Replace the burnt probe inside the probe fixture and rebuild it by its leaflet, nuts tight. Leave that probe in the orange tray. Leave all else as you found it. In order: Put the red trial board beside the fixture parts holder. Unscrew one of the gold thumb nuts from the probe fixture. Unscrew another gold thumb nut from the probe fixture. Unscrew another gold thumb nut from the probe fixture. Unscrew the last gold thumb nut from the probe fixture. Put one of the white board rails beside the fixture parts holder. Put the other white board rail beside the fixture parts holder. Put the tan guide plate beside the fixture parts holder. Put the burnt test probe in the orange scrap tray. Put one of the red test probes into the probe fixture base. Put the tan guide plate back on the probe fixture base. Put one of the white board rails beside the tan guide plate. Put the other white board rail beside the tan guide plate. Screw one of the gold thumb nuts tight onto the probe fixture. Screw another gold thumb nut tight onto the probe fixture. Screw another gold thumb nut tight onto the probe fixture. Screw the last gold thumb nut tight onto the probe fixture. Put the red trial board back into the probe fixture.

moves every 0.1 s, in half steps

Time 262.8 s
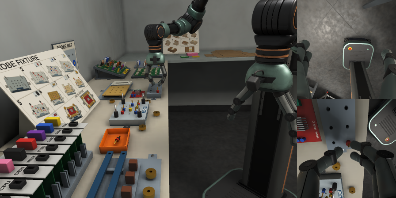C520 R507565491500600500599500490012t500485645i512514646m488514647e560498550 L561556355500600500440500580126t500575645i512426647m488426647e624512402

hold
hold
R504512499
R504526499
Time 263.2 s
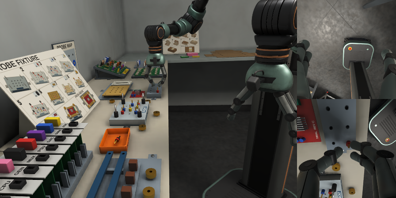C520 R507567491500600500599500490012t500485645i512514646m488514647e561499549 L561556355500600500440500580126t500575645i512426647m488426647e624512402

R504530499
R502526500
R502524500
R502522498
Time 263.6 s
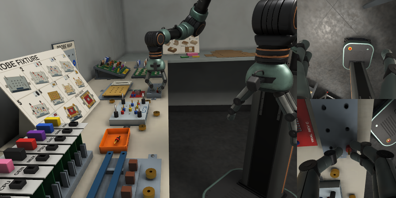C520 R507573491500600500599500490012t500485645i512514646m488514647e564502546 L561556355500600500440500580126t500575645i512426647m488426647e624512402

R502512500
hold
Rt500499500m500501500
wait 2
R502502502
R502502504
Rt500498501
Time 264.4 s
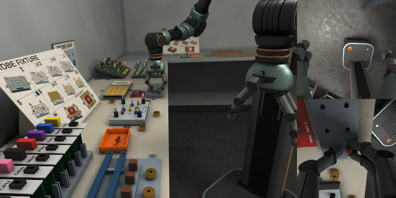C520 R507574491500600500599500490013t500485645i512514646m488514646e564503545 L561556355500600500440500580126t500575645i512426647m488426647e624512402

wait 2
Rt500504500i500496500m500496500
hold
Rt500504500m500495500
Rt500504500i500496500m500495500
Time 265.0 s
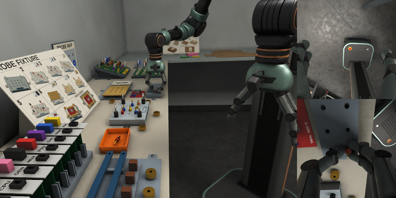C520 R507574491500600500599500490006t500488645i512511646m488511646e564503545 L561556355500600500440500580126t500575645i512426647m488426647e624512402

Rt500504500i500496500m500496500
Rt500504500i500496500m500495500
Rt500499500i500501500m500495500
Rt500502499i500498499m500498499
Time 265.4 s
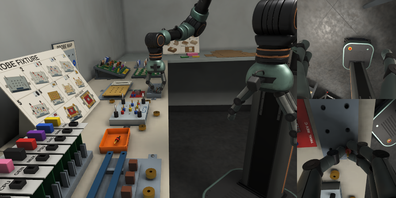C520 R507574491500600500599500490002t500489646i512509647m488508647e564503545 L561556355500600500440500580126t500575645i512426647m488426647e624512402

Rt500506497i500496498m500496498
Rt500508497i500494498m500496498
R502496500m500496498
R502486500m500496498
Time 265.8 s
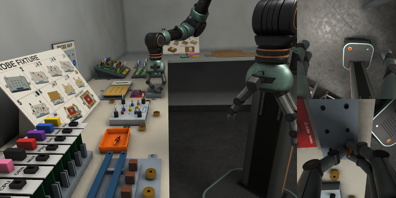C520 R507574491500600500599500490000t500491645i512508646m488507646e564503545 L561556355500600500440500580126t500575645i512426647m488426647e624512402

R502476500
R504470499500498500500
R504462501
R502450500
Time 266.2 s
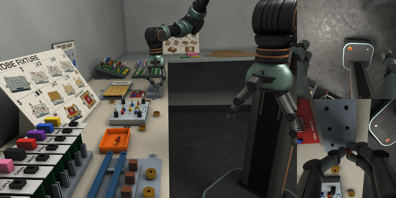C520 R507567492500600500600500490000t500492645i512508646m488506646e562500548 L561556355500600500440500580126t500575645i512426647m488426647e624512402

R497438492
R487430477
R472438453
R456460425
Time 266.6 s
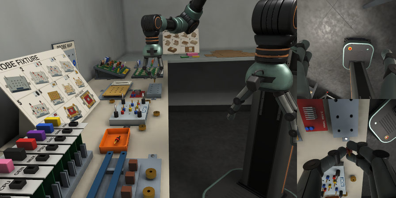C520 R502554485500600500600500490000t500492645i512508646m488506646e555498547 L561556355500600500440500580126t500575645i512426647m488426647e624512402

R448480406
R447490400
R447494402
R446494404500500502500
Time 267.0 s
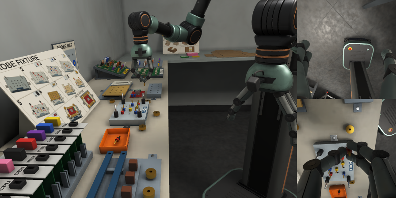C520 R490553464501600500600499490000t500492645i512508646m488506645e551510517 L561556355500600500440500580126t500575645i512426647m488426647e624512402

R446498404
R448504406
R455520419
R467544444
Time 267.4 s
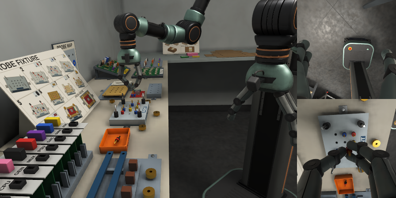C520 R479556445501600500600499491000t500492645i512508646m488506645e544508492 L561556355500600500440500580126t500575645i512426647m488426647e624512402

R484552472
R495540491
R500530500
R502526504
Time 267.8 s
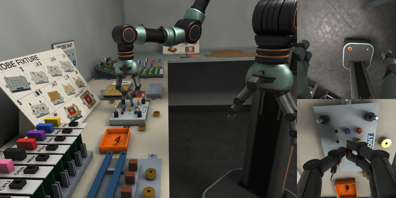C520 R477565443500600500600500490000t500492645i512508646m488506645e543507487 L561556355500600500440500580126t500575645i512426647m488426647e624512402

R502520502
R502508500
R502500500
hold
hold
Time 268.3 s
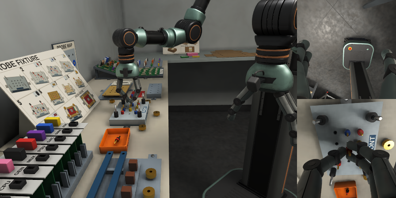C520 R477567443500600500600500490000t500492645i512508646m488506645e544507487 L561556355500600500440500580126t500575645i512426647m488426647e624512402

hold
hold
hold
R500498502
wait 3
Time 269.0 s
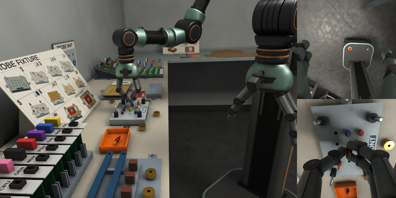C520 R477567443500600500600500490000t500492645i512508646m488506645e544507488 L561556355500600500440500580126t500575645i512426647m488426647e624512402

R504502501
R504508499
R504510499
R502510500
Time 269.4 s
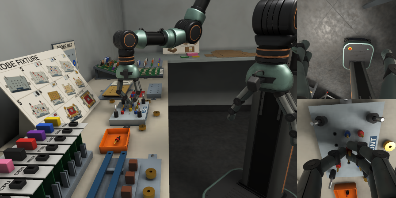C520 R478569443500600500600500490000t500492645i512508646m488506645e544507487 L561556355500600500440500580126t500575645i512426647m488426647e624512402

R502514502
R502514502
R502512500
R502510500
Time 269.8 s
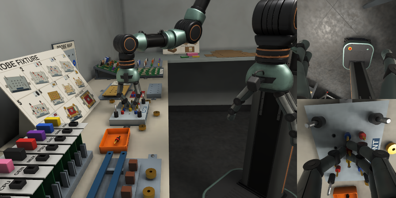C520 R477572443500600500600500490000t500492645i512508646m488506645e544507487 L561556355500600500440500580126t500575645i512426647m488426647e624512402

R502510500
R502508502
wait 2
Rt500504498i500496498m500498499
Rt500499499i500500499m500502500
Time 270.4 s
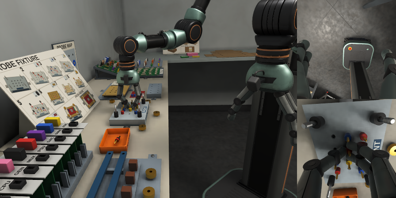C520 R477574443500600500600500490000t500492645i512508646m488506645e544507487 L561556355500600500440500580126t500575645i512426647m488426647e624512402

Rt500494501i500505500m500508501
R502500502t500492501i500507500m500510501
Rt500492501i500508501m500510501
R502496500t500492501i500507501m500508501
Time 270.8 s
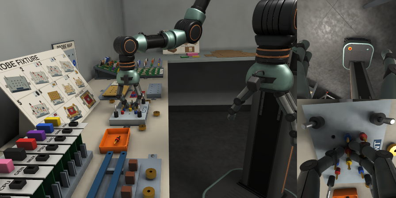C520 R478574443500600500600500490010t500486645i512513646m488513646e544507487 L561556355500600500440500580126t500575645i512426647m488426647e624512402

R502482500t500493501i500503501
R502466500m500501500
R502458502t500501500i500499500m500499500
R502458502m500498500
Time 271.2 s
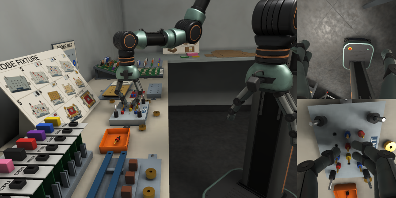C520 R478568443500600500600500490020t500480646i512516647m488517646e544507488 L561556355500600500440500580126t500575645i512426647m488426647e624512402

R502472502t500503500
hold
hold
hold
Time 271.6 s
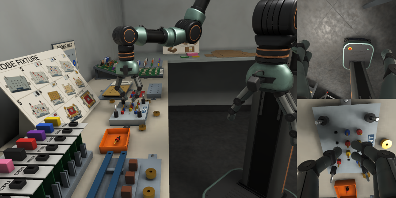C520 R478565443500600500600500490016t500483645i512516647m488516646e544507488 L561556355500600500440500580126t500575645i512426647m488426647e624512402

R496470517500522500500t500496500i500504500m500504500
R490444535500546500500t500487500i500513500m500513500
R481450559500576500500t500479500i500521500m500521500
R477476575500596500500t500474500i500526500m500526500
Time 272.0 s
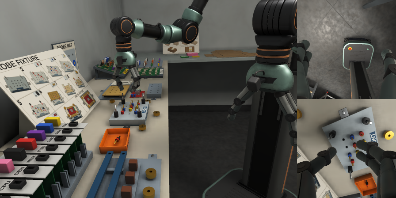C520 R475557450500600500591500459036t500473646i512526647m488526647e541507494 L561556355500600500440500580126t500575645i512426647m488426647e624512402

R474494582500606500500t500472500i500528500m500528500
R472500584500612500500t500472500i500529500m500529500
R474502582500610500500t500473500i500529500m500528500
R474500582500610500500t500483500i500521499m500521499
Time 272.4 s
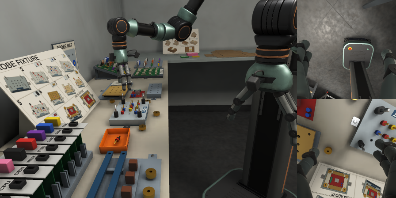C520 R468557470500600500525500403111t500436646i512564648m488563648e537505509 L561556355500600500440500580126t500575645i512426647m488426647e624512402

R476500580500608500500t500488499
R474500580500610500500
R474502584500612500500
R474502584500612500500
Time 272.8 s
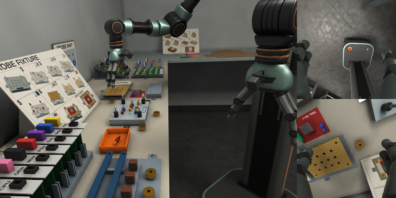C520 R463558485500600500456500410125t500428646i512571647m488571646e534499522 L561556355500600500440500580126t500575645i512426647m488426647e624512402

R474500582500610500500
R474502582500610502500
R476512580500608502500
R477522575500604500500
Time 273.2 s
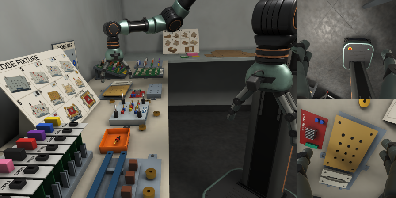C520 R456560505500600500402500480126t500428645i512571647m488571646e531493531 L561556355500600500440500580126t500575645i512426647m488426647e624512402

R483538557500578500500
R490544532500544502500
R500532512500520502500
hold
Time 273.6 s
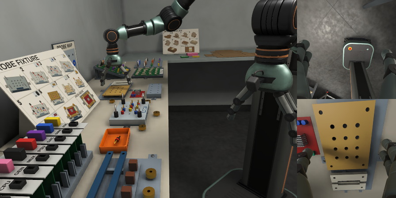C520 R454568511500600500400500510126t500428645i512571647m488571646e530493530 L561556355500600500440500580126t500575645i512426647m488426647e624512402

hold
hold
hold
R502498500
R502508500
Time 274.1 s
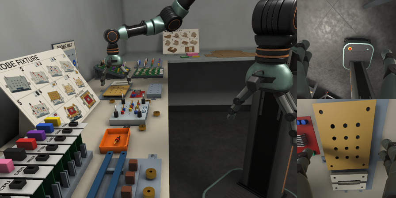C520 R454568511500600500400500509126t500428645i512571647m488571646e530493530 L561556355500600500440500580126t500575645i512426647m488426647e624512402

R504528498
R504540498
R502538500
R502526500500500500500
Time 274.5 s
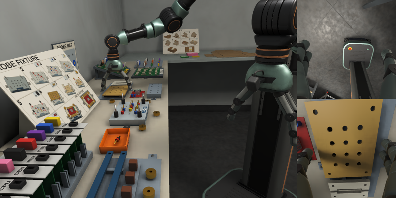C520 R454575511500600500400500509126t500428645i512571647m488571646e529494526 L561556355500600500440500580126t500575645i512426647m488426647e624512402

R504512499
hold
hold
hold
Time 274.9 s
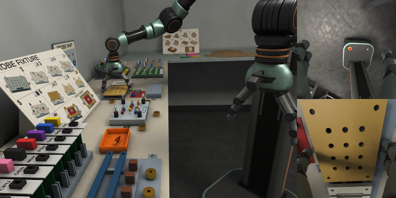C520 R454577511500600500400500509126t500428645i512571647m488571646e529495525 L561556355500600500440500580126t500575645i512426647m488426647e624512402

hold
R502496500t500505500i500496500m500495500
Rt500506500i500495500
Rt500506500i500495500m500495500
Rt500504500i500495500m500495500
Ri500495500m500495500
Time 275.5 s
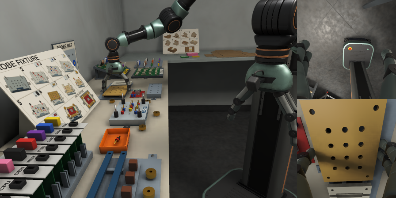C520 R454577511500600500400500509113t500434645i512564647m488564647e529494525 L561556355500600500440500580126t500575645i512426647m488426647e624512402

Rt500502500i500495500m500495500
Rt500502501i500498501m500497501
Rt500512503i500492502m500492502
Rt500522504i500485503m500485503
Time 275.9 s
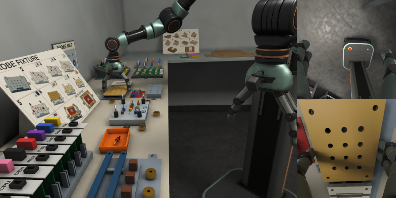C520 R454577511500600500400500509110t500435646i512562647m488562647e529494525 L561556355500600500440500580126t500575645i512426647m488426647e624512402

Rt500525503i500483502m500482502
Rt500525502i500481502m500481502
hold
Rm500480501
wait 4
R504498498
hold
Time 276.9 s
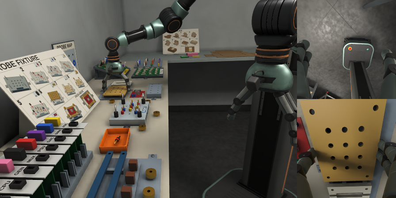C520 R454577511500600500400500509108t500436646i512562647m488562647e529494525 L561556355500600500440500580126t500575645i512426647m488426647e624512402

hold
hold
R502486500
R504472498
R508446481
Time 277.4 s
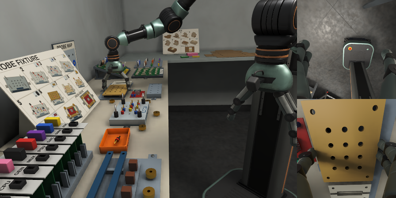C520 R454575510500600500400500509108t500436646i512562647m488562647e530494526 L561556355500600500440500580126t500575645i512426647m488426647e624512402

R517428460
R529436426
R536460403
R538474388
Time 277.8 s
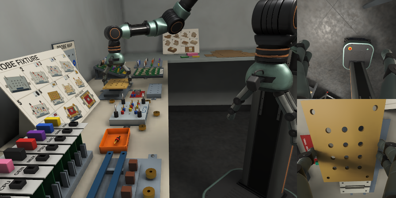C520 R459564496500600500400500509108t500436646i512562647m488562647e533497526 L561556355500600500440500580126t500575645i512426647m488426647e624512402

R538480386
R540482384
R540482386
R540482388
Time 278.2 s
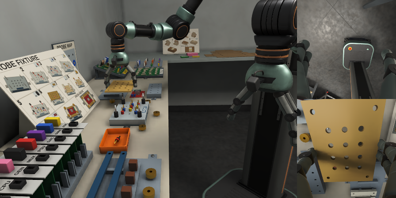C520 R467560472500600500400500509108t500436646i512562647m488562647e536504511 L561556355500600500440500580126t500575645i512426647m488426647e624512402

R540482388
R542484386
R539490390500502500500
R533510409
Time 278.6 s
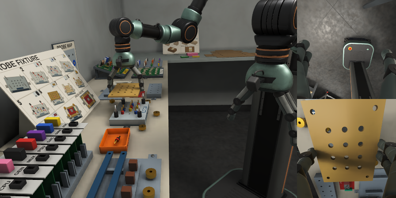C520 R475558448500600500400500510108t500436646i512562647m488562647e541507492 L561556355500600500440500580126t500575645i512426647m488426647e624512402

R522526439
R514520470
R505506493
hold
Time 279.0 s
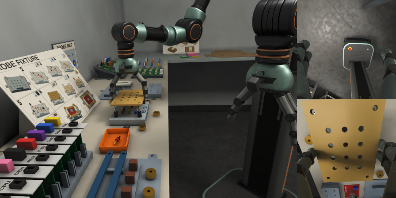C520 R478562439500600500401500510108t500436646i512562647m488562647e543506485 L561556355500600500440500580126t500575645i512426647m488426647e624512402

hold
hold
hold
R502500500498500500500
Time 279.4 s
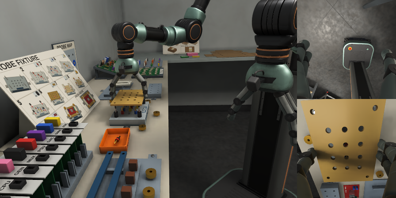C520 R478562439500600500401500510108t500436646i512562647m488562647e543506485 L561556355500600500440500580126t500575645i512426647m488426647e624512402

R502502502496500499500
R502508504
R502512502498500500500
R504514499
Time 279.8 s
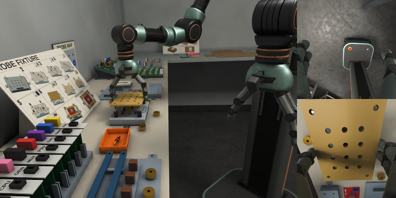C520 R478564440501600498401501510108t500436646i512562647m488561647e543507486 L561556355500600500440500580126t500575645i512426647m488426647e624512402

R504512499
R502508500
R502502502
R502498502
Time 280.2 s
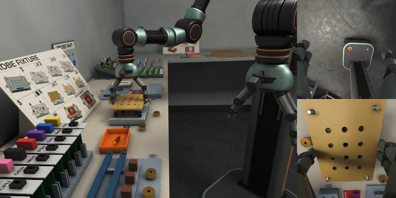C520 R478567439501600498401501510108t500436646i512562647m488562647e544507486 L561556355500600500440500580126t500575645i512426647m488426647e624512402

R502498502
R502498500
R502498498
hold
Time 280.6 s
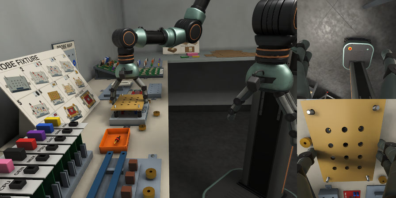C520 R478567439501600498401501510108t500436646i512562647m488562647e543507485 L561556355500600500440500580126t500575645i512426647m488426647e624512402

R504496499
R504496501
R504498501
R502500502t500523501m500479502
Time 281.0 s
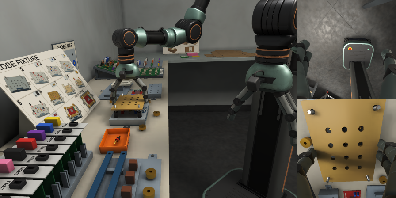C520 R478567439501600498401501510108t500436646i512562647m488562647e544507486 L561556355500600500440500580126t500575645i512426647m488426647e624512402

R500502500
hold
hold
hold
R504500499
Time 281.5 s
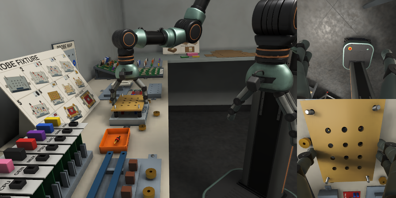C520 R478568439500600498400501510108t500436646i512561647m488561647e543507485 L561556355500600500440500580126t500575645i512426647m488426647e624512402

R504506499
R502510500
R502510500
hold
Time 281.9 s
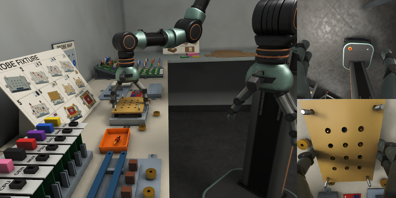C520 R478570439501600498400501510108t500436646i512561647m488561647e543507485 L561556355500600500440500580126t500575645i512426647m488426647e624512402

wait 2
R502500500t500518502i500486501m500484502
Rt500506501i500495501m500495501
Rt500499500i500501500m500501500
Rt500498500i500502500m500502500
Rt500497500i500503500m500503500
R502496502t500496500i500504500m500504500
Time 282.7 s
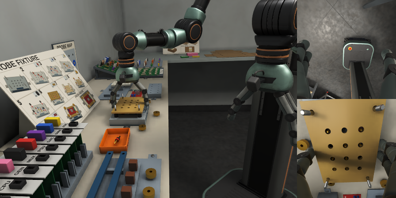C520 R478571439500600498401501510115t500432645i512564647m488564647e543507485 L561556355500600500440500580126t500575645i512426647m488426647e624512402

R502482502t500495500i500507500m500506500
R502470502t500497500i500504500
R502464502
R503462506i500501500
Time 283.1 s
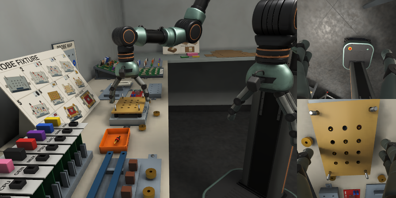C520 R478566439500600498401501510124t500429645i512569647m488570646e543507486 L561556355500600500440500580126t500575645i512426647m488426647e624512402

R498456531
R491454560
R485472589
R481492607502500500500
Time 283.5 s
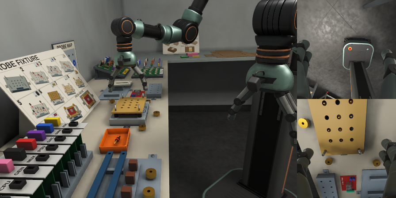C520 R476558451500600498401500510125t500429645i512571647m488570646e542507496 L561556355500600500440500580126t500575645i512426647m488426647e624512402

R480500613
R481502617
R481504617
R480504615
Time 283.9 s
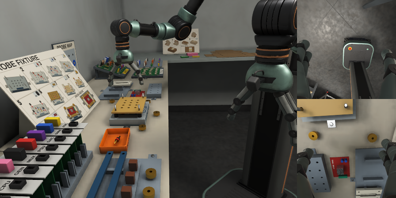C520 R471559475500600499401501510125t500429645i512571647m488570646e539504518 L561556355500600500440500580126t500575645i512426647m488426647e624512402

R482502613
R482502615
R481502617
R480502615
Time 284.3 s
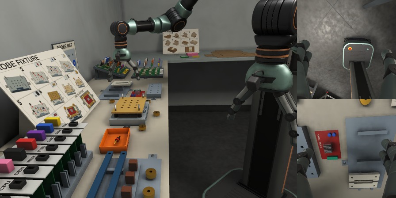C520 R466560503500600499401501510125t500429645i512571647m488570646e537494538 L561556355500600500440500580126t500575645i512426647m488426647e624512402

R482502613502500502500
R482502613
R482502615
R484504611
